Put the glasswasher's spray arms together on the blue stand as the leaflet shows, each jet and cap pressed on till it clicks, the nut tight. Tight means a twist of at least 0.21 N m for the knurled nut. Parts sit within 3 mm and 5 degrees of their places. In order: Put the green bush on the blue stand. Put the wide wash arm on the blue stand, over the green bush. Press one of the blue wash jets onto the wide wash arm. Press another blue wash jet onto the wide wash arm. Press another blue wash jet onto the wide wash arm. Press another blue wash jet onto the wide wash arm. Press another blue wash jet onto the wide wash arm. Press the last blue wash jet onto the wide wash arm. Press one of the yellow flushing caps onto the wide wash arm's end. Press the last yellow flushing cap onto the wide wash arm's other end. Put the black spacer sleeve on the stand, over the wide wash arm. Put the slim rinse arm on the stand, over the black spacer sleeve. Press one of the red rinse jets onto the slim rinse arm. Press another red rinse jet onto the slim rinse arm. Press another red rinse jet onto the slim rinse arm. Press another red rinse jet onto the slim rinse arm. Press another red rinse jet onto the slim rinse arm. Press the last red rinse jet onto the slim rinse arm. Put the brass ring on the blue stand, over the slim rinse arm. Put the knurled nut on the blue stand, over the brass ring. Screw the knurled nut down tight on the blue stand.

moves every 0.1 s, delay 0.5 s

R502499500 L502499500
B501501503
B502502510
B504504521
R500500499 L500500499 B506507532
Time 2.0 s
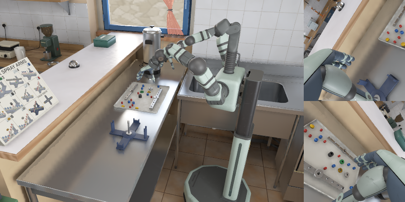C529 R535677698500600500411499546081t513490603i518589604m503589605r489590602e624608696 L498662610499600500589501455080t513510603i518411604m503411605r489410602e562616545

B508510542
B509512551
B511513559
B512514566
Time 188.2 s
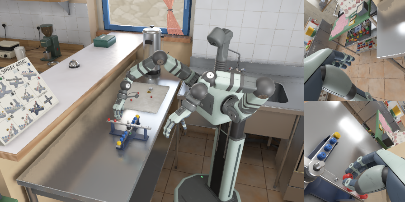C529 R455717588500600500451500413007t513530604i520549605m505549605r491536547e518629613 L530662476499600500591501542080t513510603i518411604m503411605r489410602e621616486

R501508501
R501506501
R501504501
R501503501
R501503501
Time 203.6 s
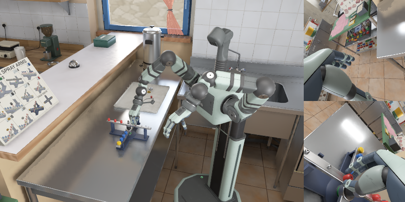C529 R479723580500600500450500413009t511528605i520549605m505550605r491537547e530624598 L530662476499600500591501542080t513510603i518411604m503411605r489410602e620616486

Ri500504500m500503500r500499504
Rt501499500r500499505
Rm501499500r500499504
Rr500499504
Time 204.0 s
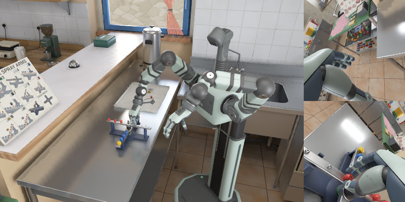C529 R479723580500600500450500413012t511527605i520551605m505552605r491537547e530624598 L530662476499600500591501542080t513510603i518411604m503411605r489410602e620616486

R501493501
R500487500
R496488494
R492494488
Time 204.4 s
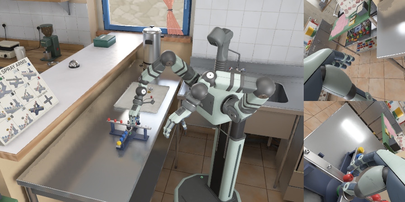C529 R479723580500600500450500413021t512522605i520556605m505556605r492535553e530624598 L530662476499600500591501542080t513510603i518411604m503411605r489410602e620616486

R494500489
R498504495
R500506500
R501507502
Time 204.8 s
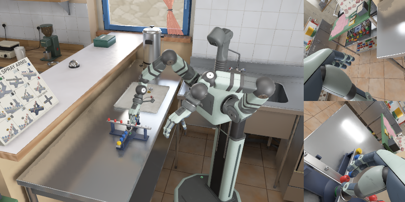C529 R479720580499600500450500413021t512522605i520556605m506556605r492534555e531623598 L530662476499600500591501542080t513510603i518411604m503411605r489410602e620616486

R501507502
R500507502
hold
hold
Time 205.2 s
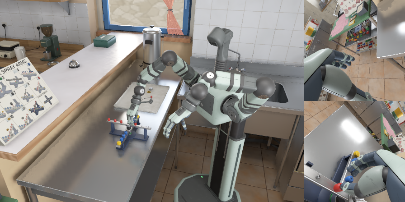C529 R477720576500600500450500413021t513522605i520556605m506556605r492534555e531623597 L530662475499600500591501542080t513510603i518411604m503411605r489410602e620616486

R501502502
R501496503
R502489507
R504483514t500499500m500501500
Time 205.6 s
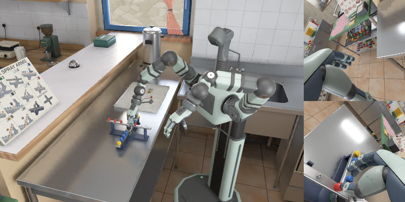C529 R477720576499600500450500413021t513523604i520556605m506556605r492534555e530624597 L530662476499600500591501542080t513510603i518411604m503411605r489410602e620616485

R507483526
R509486537500502500500
R509490547500503500500
R510494554500503500500
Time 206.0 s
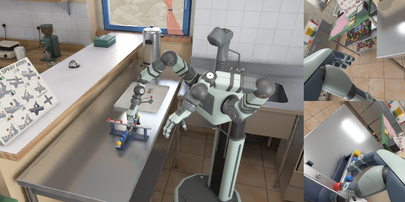C529 R476719577500600500450500413021t512522604i520556605m506556605r492534555e532623598 L529663475500600500591500542080t513510603i518411604m503411605r489410602e620616486

R511497556500503500500e495494530
R511499556500504500500e494496530
R512501556500504500500e493497533
R512502556500504500500e493499536
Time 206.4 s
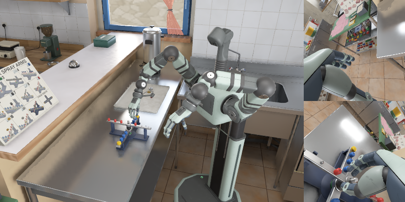C529 R480713591499600500448500414022t512522604i520556605m506557605r492534555e534617605 L530662476499600500591501542080t513510603i518411604m503411605r489410602e621616486

R511503555500503499500
R511503556500503499500
R511504555500504500500
R511506556500504500500
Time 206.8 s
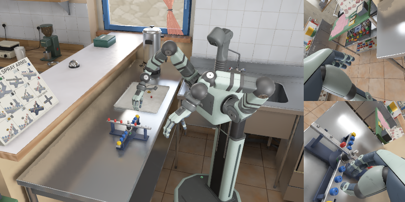C529 R484712615499600500444499417022t512522604i520556605m506557605r492534555e532614619 L530662476499600500591501542080t513510603i518411604m503411605r489410602e620616486

R511506556500504500500
R511507555501504500500
R512508555501504500500
R511508554500504500500
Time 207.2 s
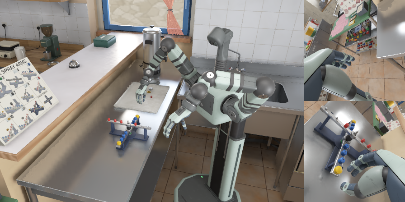C529 R489714638499600499439499420022t512522604i520556605m506557605r492534555e530615635 L530662476499600500591501542080t513510603i518411604m503411605r489410602e620616486

R511509555500504500500
R511510554500504500500e500522534
R511512555501504500500e498527533
R511513554501504500500e503527535
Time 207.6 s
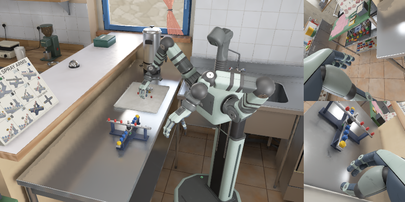C529 R493717658499600500436500424022t512522604i520556605m506557605r492534555e531618648 L530662476499600500591501542080t513510603i518411604m503411605r489410602e620616485

R511513552500503501500
R511515550500503501500
R510517544501503500500
R508517537501503500500
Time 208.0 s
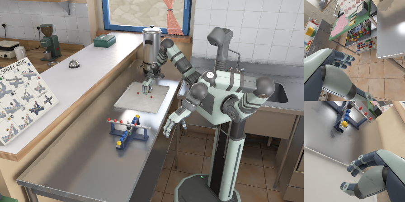C529 R499722685500600500431500428022t512522604i520556605m506557605r492534555e532628668 L530662476499600500591501542080t513510603i518411604m503411605r489410602e620617486

R506516525500503500500
R504515514
R502509506
hold
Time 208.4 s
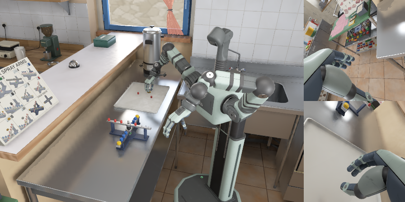C529 R503729705499600500428499431022t512522604i520556605m506557605r492534555e537640683 L530662476499600500591501542080t513510603i518411604m503411605r489410602e620616486

R501499500501500501500
hold
hold
hold
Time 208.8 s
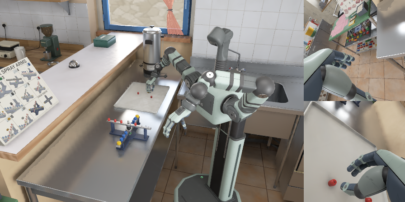C529 R505735713500600499426499433022t512522604i520556605m506557605r492534555e540647689 L529662476499600500591501542080t513510603i518411604m503411605r489410602e620616486

hold
R502498499
R502498498
hold
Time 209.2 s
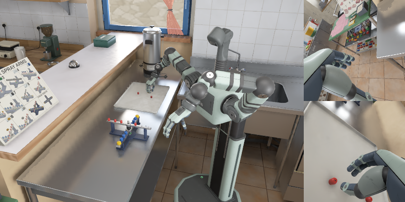C529 R505735713499600500426499433022t512522604i520556605m506557605r492534555e540648689 L529662476499600500591501542080t513510603i518411604m503411605r489410602e620616486

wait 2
R503510499
R504520499500501499500e493514501
R504523499
R502519499t500502500i500498500m500498500
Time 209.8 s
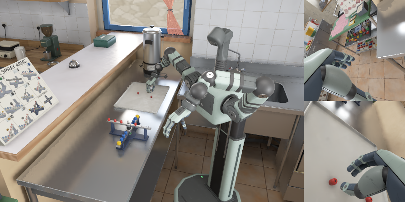C529 R505735713499600500426499433022t512522604i520556605m506557605r492534555e540647689 L529662476499600500591501542080t513510603i518411604m503411605r489410602e620616486

R501514499t500505500i500495500m500495500
R502510500i500495500
R502505500t500505500i500495500m500495500
Rt500504500i500494500m500495500
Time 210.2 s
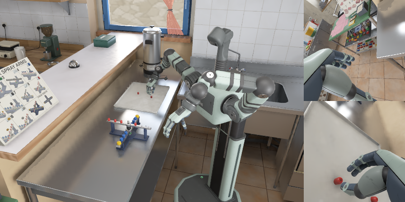C529 R506740713500600500426500433022t512522604i520556605m506557605r492534555e539650689 L530662476499600500591501542080t513510603i518411604m503411605r489410602e620616486

Rt500504500i500495500m500495500
Rt500499500i500494500m500494500
Rt500504499i499498499m500499499
Rt501509497i499497498m499498498r500500499
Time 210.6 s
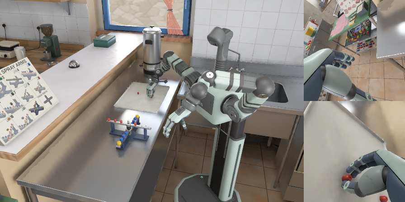C529 R506746713500600500426500433013t512526604i520551605m506552605r492534555e539655691 L529662476499600500591501542080t513510603i518411604m503411605r489410602e620616486

R501498499t502515495i498497498m499497497r500500498
R501490497t502513496i499496498
R500481493i499494498m500495498r500500498
R499474483501499500500t501510497r500500498
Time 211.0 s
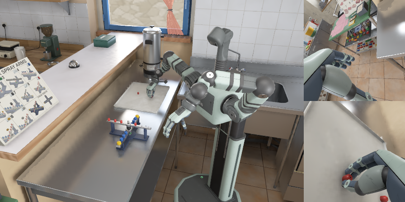C529 R506746713500600500426500433009t512526605i521547606m506548606r492534555e539655691 L529662476499600500591501542080t513510603i518411604m503411605r489410602e620616486

R498471472501498500500r500500498
R497470460500497500500r500500498
R496473453499496500500
R496477449499496500500r500500498
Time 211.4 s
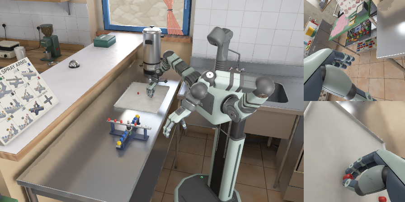C529 R505743711500600500425500433007t513529604i520549605m505549605r492534553e538652689 L529662476499600500591501542080t513510603i518411604m503411605r489410602e620616486

R495481448500496500500
R495483446500496500500
R495484446500496500500r500501498
R495486445499496500500
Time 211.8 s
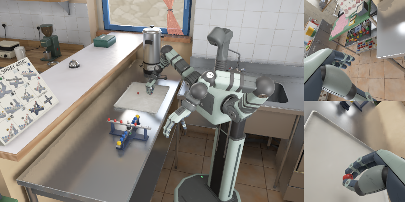C529 R504732699500600501427501431007t513529604i521548605m505549605r492534551e533641680 L529662476499600500591501542080t513510603i518411604m503411605r489410602e620616486

R495487445499496500500
R495489445500496500500
R495489444500496500500r500501499
R496491446500496500500
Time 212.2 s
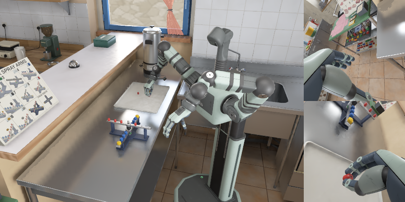C529 R500724674500600501432501427007t513529604i521548605m505549605r492534549e526626659 L529662476499600500591501542080t513510603i518411604m503411605r489410602e620616486

R495491446499496500500
R495492445500496500500
R495493445500496500500
R495494444500496500500
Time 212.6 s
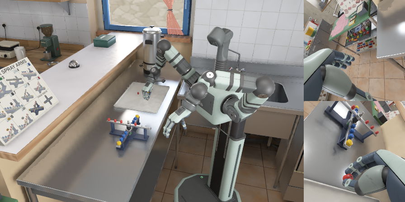C529 R498720653500600501436501423007t513529604i521548605m505549605r492535548e525621645 L529662476499600500591501542080t513510603i518411604m503411605r489410602e620616486

R494495445499497500500e511502455
R494496445499497500500e512505455
R494497446500496500500
R494498446500496501500e517503467
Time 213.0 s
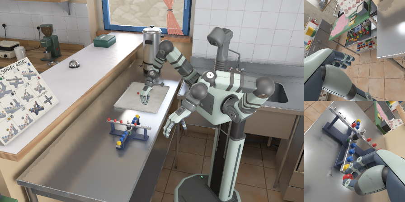C529 R495716630500600502440501420007t513529604i521548605m505549605r492536547e528617626 L530662476499600500591501542080t513510603i518411604m503411605r489410602e620616486

R495499448500496501500e516499482
R495500453499497500500e512496494
R496501461499497500500e506497500
R497504471e500498503
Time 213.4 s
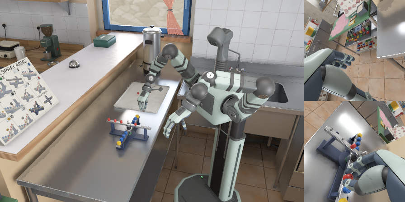C529 R492715606500600501445501417007t513529604i521548605m505549605r492536547e533617607 L530662476499600500591501542080t513510603i518411604m503411605r489410602e620616486

R498506481500499501500e497500503
R499504490e496501502
hold
hold
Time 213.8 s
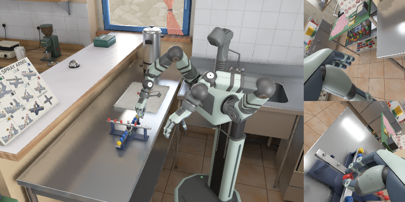C529 R489715585500600501449501414007t513529604i521548605m505549605r492536547e539617598 L530662475499600500591501542080t513510603i518411604m503411605r489410602e620616486

hold
hold
hold
R500500502
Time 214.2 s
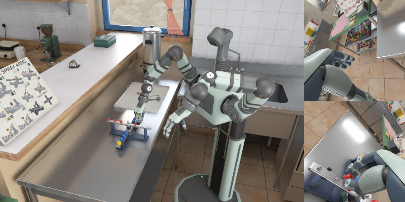C529 R488717577499600501450501413007t513529604i521548605m505549605r492536547e539616599 L530662476499600500591501542080t513510603i518411604m503411605r489410602e620616486

R500500503
hold
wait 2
R503504499499500500500
R506508498498500500500
